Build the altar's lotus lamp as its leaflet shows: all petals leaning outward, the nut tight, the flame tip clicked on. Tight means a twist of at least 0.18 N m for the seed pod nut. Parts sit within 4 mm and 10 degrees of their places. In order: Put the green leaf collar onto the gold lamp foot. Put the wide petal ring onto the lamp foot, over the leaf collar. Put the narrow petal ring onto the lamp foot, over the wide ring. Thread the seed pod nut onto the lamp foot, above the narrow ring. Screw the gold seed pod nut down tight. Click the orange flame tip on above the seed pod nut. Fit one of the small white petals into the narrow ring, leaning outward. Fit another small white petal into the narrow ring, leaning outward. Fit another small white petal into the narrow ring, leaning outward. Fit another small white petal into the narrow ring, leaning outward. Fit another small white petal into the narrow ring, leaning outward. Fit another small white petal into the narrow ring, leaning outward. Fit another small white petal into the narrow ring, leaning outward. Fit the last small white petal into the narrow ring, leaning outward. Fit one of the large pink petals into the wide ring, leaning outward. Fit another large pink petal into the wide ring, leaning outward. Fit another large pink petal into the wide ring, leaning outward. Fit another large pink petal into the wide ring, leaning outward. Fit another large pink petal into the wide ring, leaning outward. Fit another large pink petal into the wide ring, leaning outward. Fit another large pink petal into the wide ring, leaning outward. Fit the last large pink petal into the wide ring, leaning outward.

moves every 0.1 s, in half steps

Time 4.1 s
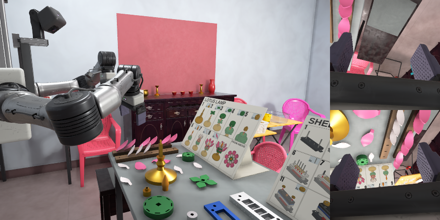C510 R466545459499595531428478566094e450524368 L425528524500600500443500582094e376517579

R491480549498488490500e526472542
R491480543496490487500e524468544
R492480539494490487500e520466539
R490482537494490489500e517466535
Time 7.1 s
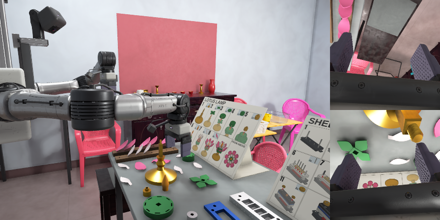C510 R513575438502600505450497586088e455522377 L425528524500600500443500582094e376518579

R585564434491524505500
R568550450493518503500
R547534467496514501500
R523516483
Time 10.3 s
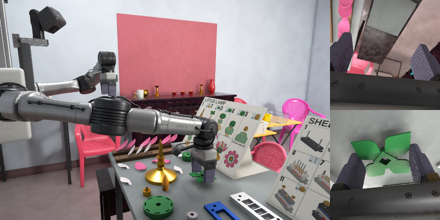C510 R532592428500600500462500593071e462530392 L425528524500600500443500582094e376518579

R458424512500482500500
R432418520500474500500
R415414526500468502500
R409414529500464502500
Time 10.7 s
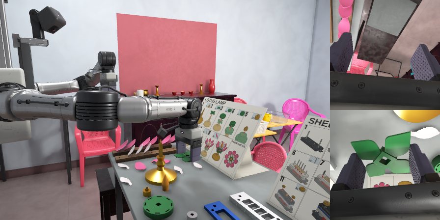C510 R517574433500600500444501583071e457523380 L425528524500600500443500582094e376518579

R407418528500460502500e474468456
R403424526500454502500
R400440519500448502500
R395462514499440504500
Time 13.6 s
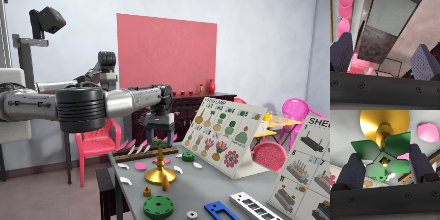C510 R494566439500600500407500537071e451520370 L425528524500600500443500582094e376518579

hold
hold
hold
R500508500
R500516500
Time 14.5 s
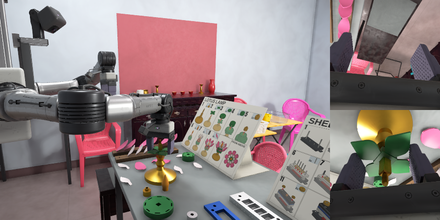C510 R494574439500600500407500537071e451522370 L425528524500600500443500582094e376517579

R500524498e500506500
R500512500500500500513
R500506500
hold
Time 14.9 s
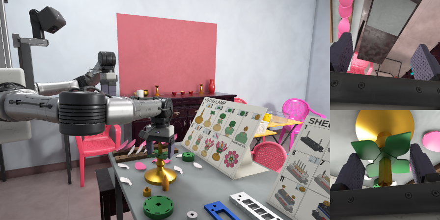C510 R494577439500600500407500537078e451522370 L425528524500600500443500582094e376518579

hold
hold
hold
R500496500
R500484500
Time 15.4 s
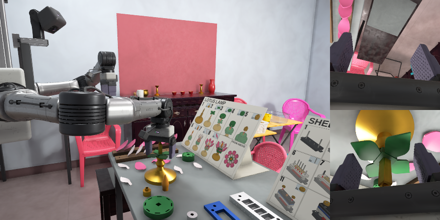C510 R494577439500600500407500537084e451522370 L425528524500600500443500582094e376518579

R500470500
R502448500
R500430498
R500434488500498500500
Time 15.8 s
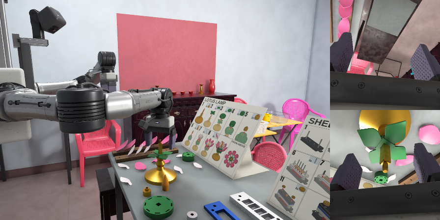C510 R494566439500600500407500537084e451520370 L425528524500600500443500582094e376518579

R500454472500496500510
R499494441500490500500
R496530417500484500500
R497552398500482502500
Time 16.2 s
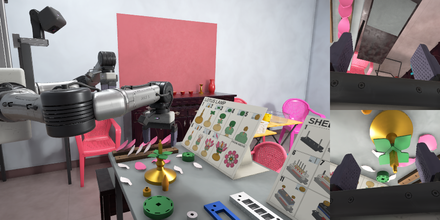C510 R494564427500600500405500531094e445521362 L425528524500600500443500582094e376518579

R498558394500480500500
R498560393498480500500
R498560394498480500500
R497560396500480500500
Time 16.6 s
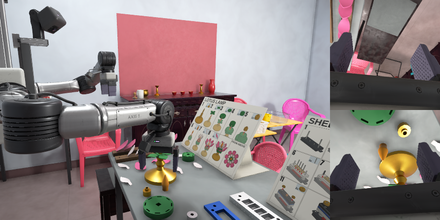C510 R494577404499600500401500516094e433525350 L425528524500600500443500582094e376518579

R499556401500482500500
R499544423500486498500
R500528449500490498500
R500514476
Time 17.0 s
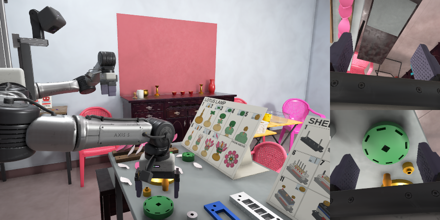C510 R493586387500600500400500504094e426526344 L425528524500600500443500582094e376518579

hold
hold
hold
R501508508
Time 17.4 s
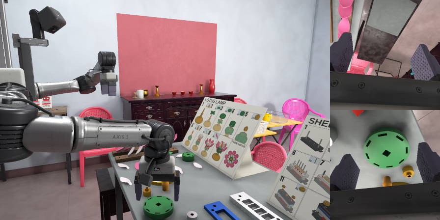C510 R493587386500600500400500504094e425526343 L425528524500600500443500582094e376518579

R502520516
R501532522
R501540522
R500538514
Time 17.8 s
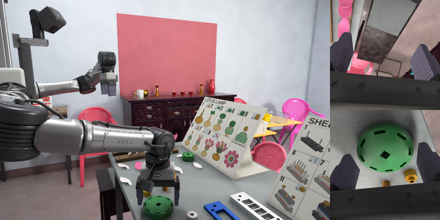C510 R494594391500600500400500504094e428526346 L425528524500600500443500582094e376518579

R501532504
R500522500
R500514500
hold
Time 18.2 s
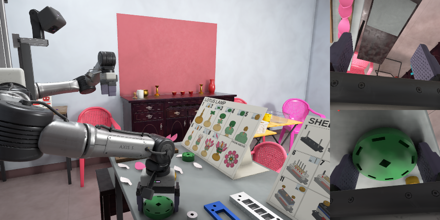C510 R494599391500600500400500504094e430526347 L425528524500600500443500582094e376518579

R500502500
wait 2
R500500500500500500460
R500500500500500500460
R500500500500500500460
hold
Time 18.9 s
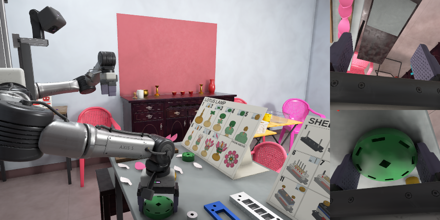C510 R494599391500600500400500504086e430526347 L425528524500600500443500582094e376518579

R500500500500500500460
R500500500500500500490
R500492500500500500490
R500480500500500500490
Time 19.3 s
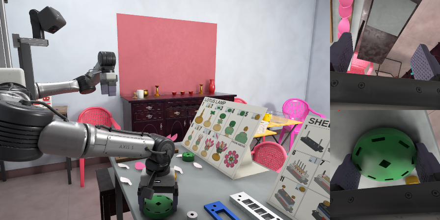C510 R494598391500600500400500504086e430526347 L425528524500600500443500582094e376518579

R501458508500492500500
R503436523500478500500
R505422545500458500500
R510414570500436500500
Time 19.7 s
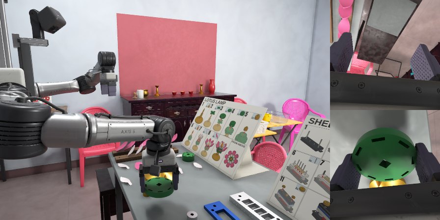C510 R494583398500600500402500481086e430525347 L425528524500600500443500582094e376518579

R511412587500420502500
R511412591500414502500e548482544 Le498500500
R508416594500414500500e549476550
R506420596500418500500e550474556
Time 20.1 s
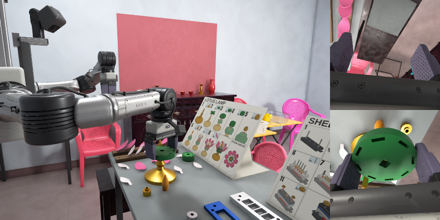C510 R496565418500600500433500426086e440522356 L425528524500600500443500582094e376517579

R499440599500432500500e550478558
R491464602500452500500e544480557
R485488583500472500500
R488502551502486500500
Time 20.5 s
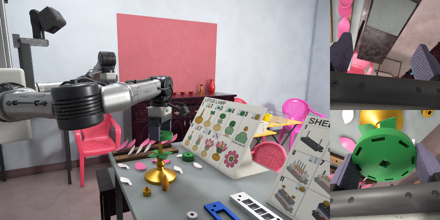C510 R494558437500600499460499408086e450518368 L425528524500600500443500582094e376518579

R494508523502494500500
hold
hold
hold
hold
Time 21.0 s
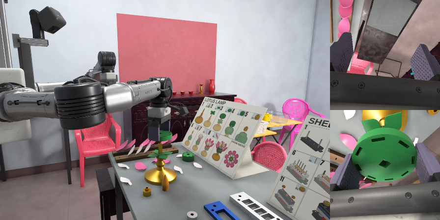C510 R494559439500600500462500408086e451518370 L425528524500600500443500582094e376518579

R500502500
R502506500
R502514500
R500518500
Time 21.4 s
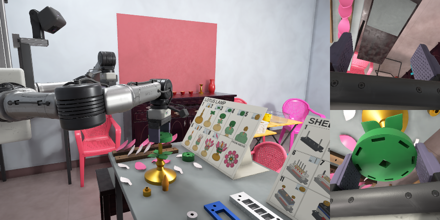C510 R494561439500600500462500408086e451518370 L425528524500600500443500582094e376518579

R500520500
R500520500
R500518500
R500514500
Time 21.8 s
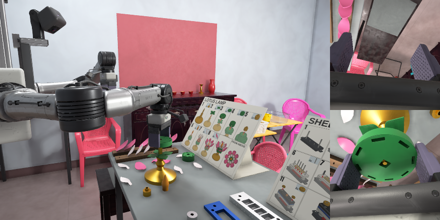C510 R494565439500600500462500408086e451520370 L425528524500600500443500582094e376518579

R500510500
R500506500
hold
hold
hold
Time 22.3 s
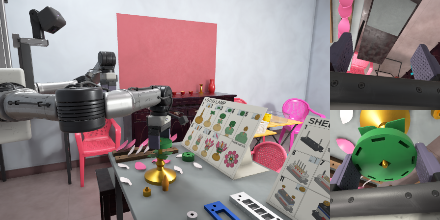C510 R494566439500600500462500408086e451520370 L425528524500600500443500582094e376518579

R500508500
R500520500
R500530500
R500534500
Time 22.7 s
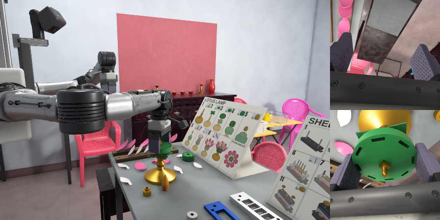C510 R494571439500600500462500408086e451521370 L425528524500600500443500582094e376518579

R500528500
R502516500500500500510
R502508500
R500502500
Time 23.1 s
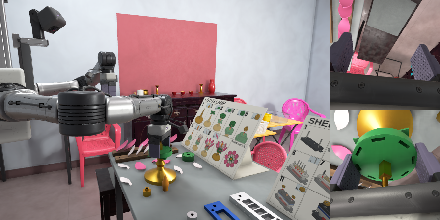C510 R494575439500600500462500408086e451522370 L425528524500600500443500582094e376518579

hold
hold
hold
R500496500
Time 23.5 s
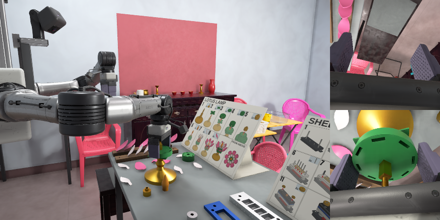C510 R494575439500600500462500408094e451522370 L425528524500600500443500582094e376518579

R500482500
R500464500
R502440502
R507424507498500500480e506472513
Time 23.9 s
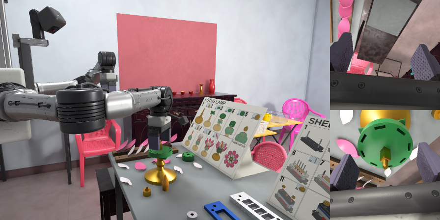C510 R494565439500600500461500408094e451521370 L425528524500600500443500582094e376518579

R526438528498506500500
R549466554500512500500
R568510575500514500500
R576544586500516500500
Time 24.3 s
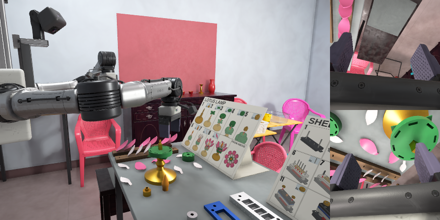C510 R506561452499600499454499411083e458517382 L425528524500600500443500582094e376518578

R578566587500518500500
R576576584500518498500e535524617
R576580584500518498500e526528625
R573576580500516498500
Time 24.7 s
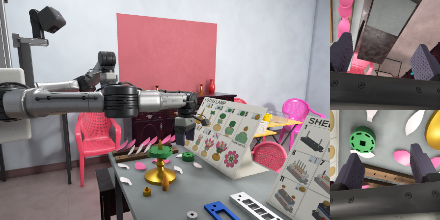C510 R522576470499600499442499418074e465522409 L425528524500600500443500582094e376518579

R557560563500512498500
R538542544501508496500
R519524521500506498500
R507510505500502498500
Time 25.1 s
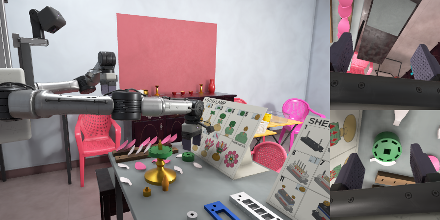C510 R529584478499600500438499422074e466528428 L425528524500600500443500582094e376518579

R502502498
hold
R500502500
R493512505500498500500
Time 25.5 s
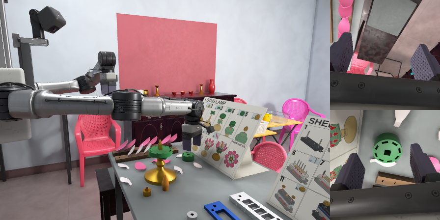C510 R529584478500600500438500422074e466528428 L425528524500600500443500582094e376518579

R487524508
R482536509500496500500
R484542510500496500500
R491542507
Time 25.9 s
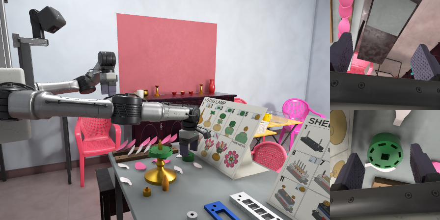C510 R526592480500600500440500420074e466531427 L425528524500600500443500582094e376518579

R495534503
R500526500
R500516498
hold
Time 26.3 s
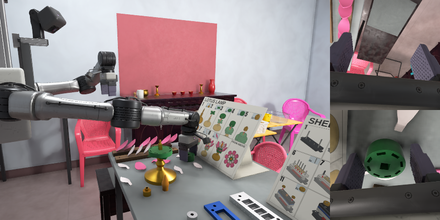C510 R526597480500600500440500420074e465535428 L425528524500600500443500582094e376518579

R500502500
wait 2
R500500500500500500460
R500500500500500500460
R500500500500500500460
hold
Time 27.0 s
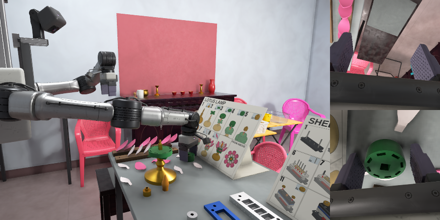C510 R526597480500600500440500420071e465535428 L425528524500600500443500582094e376518579

hold
R500500500500500500460
R500500500500500500460
R500500500500500500490
R500498500500500500490
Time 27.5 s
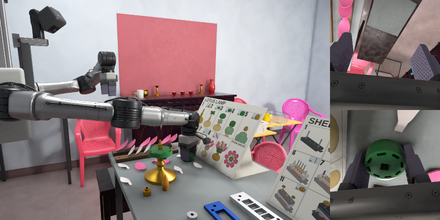C510 R526597480500600500440500420055e465535428 L425528524500600500443500582094e376518579

R500486500500500500490
R498468498500498500500
R490446484500486500500e505462464
R478428468500470500500
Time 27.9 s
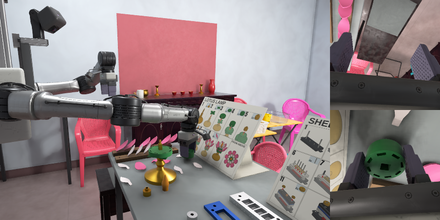C510 R525591479500600500443500418055e466531424 L425528524500600500443500582094e376518579

R462420446500448500500
R446418427500430502500
R438416418500420502500
R438418418500418502500e474462391
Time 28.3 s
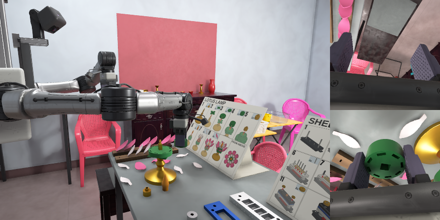C510 R514573465501600500488500401055e464522401 L425528524500600500443500582094e376518579

R438420418500416502500e467468396
R436428417500416502500e461478399
R436446415500418502500
R441470422498424502500
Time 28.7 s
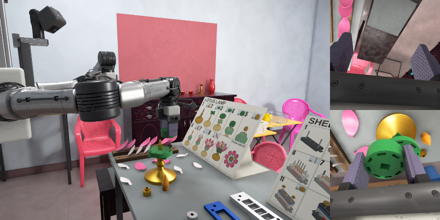C510 R501558447501600500548500412055e456517379 L425528524500600500443500582094e376518579

R458490445500446502500
R476502470500468502500
R492504489
hold
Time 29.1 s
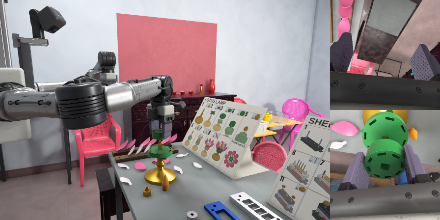C510 R494557439500600500570500429055e451518370 L425528524500600500443500582094e376518579

hold
hold
R500502498500498500500
R500506498
R500514500
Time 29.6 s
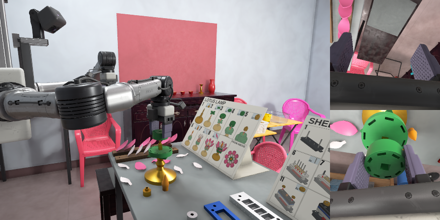C510 R495558439500600500571500429055e451518370 L425528524500600500443500582094e376518579

R500520500
R500520500
R500520500
R500518500
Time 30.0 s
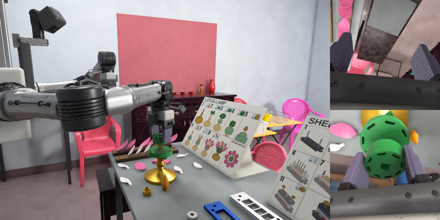C510 R495562439500600500571500429055e451519370 L425528524500600500443500582094e376518579

R500514500
R500510500
R500508498
hold
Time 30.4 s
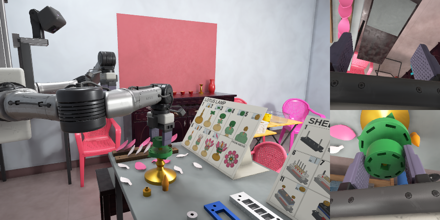C510 R494565439500600500571500429055e451520370 L425528524500600500443500582094e376518579

hold
hold
R500504498
R500510498
R500516498
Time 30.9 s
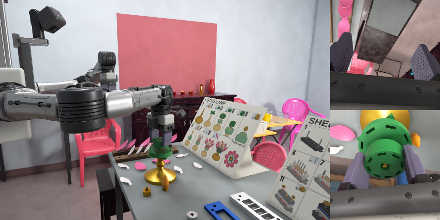C510 R494566439500600500571500429055e451520370 L425528524500600500443500582094e376518579

R500518498
R500514498
R500508498498498500513
R502504498
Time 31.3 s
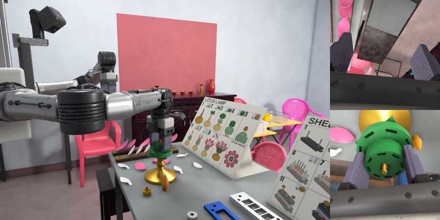C510 R494569439500600499571500430055e451521370 L425528524500600500443500582094e376518579

R502502498500500500500
hold
hold
hold
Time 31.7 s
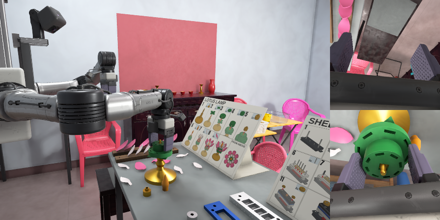C510 R495569439500600499571500430068e451521370 L425528524500600500443500582094e376518579

R498498502
R498486500
R498470498
R495454493500502500500
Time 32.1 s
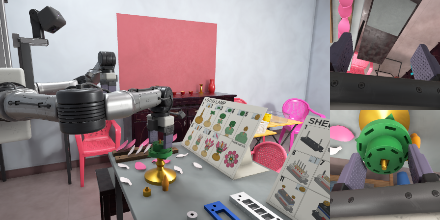C510 R494566439500600499571500430068e451521370 L425528524500600500443500582094e376518579

R486450484500504500476
R467474461500508500500
R451510436500516500500
R455546424500524500500
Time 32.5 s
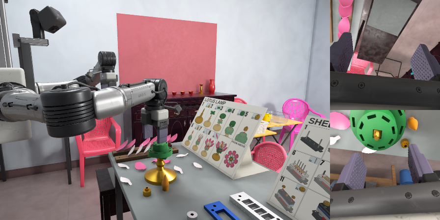C510 R488561430500600500566500425068e445521361 L425528524500600500443500582094e376518579

R473572423500530500500
R492588430500532502500
R504592436500534500500
R505574450500528500500
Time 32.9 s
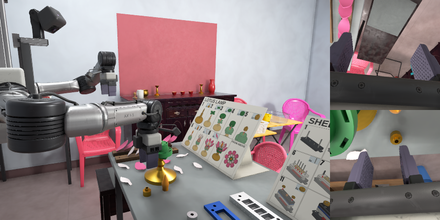C510 R485579415500600500546500411044e435525351 L425528524500600500443500582094e376518579

R503548464500518500500
R502524484500508500500
R501508496500504500500
hold
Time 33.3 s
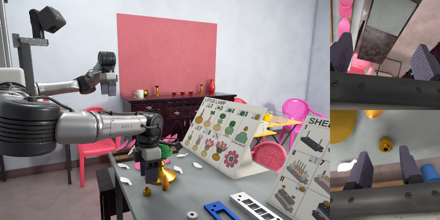C510 R485586410500600500538500408044e433525349 L425528524500600500443500582094e376518579

R500498500
hold
hold
R498512498500494500500
R494526497500490500500
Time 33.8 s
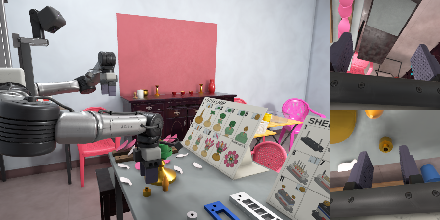C510 R485586410500600500540500408044e433525349 L425528524500600500443500582094e376518579

R490536497500490500500
R492540497500490500500
R496540497
R498534500500498500500
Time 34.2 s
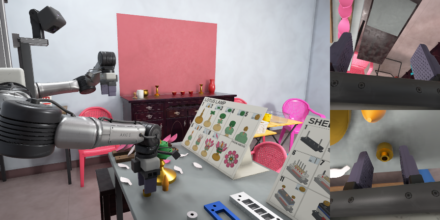C510 R484595409500600500545500411044e433526350 L425528524500600500443500582094e376518579

R500524500
R500516500
hold
R500502500
